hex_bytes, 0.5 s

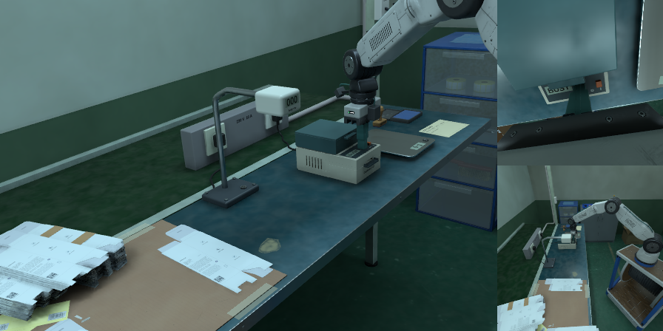R 269 507 1294, 0 100 0, 67 0 75, 0. Camera 594, -3 39 92, 100 9 0

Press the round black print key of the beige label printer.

5D0777761800800800A53
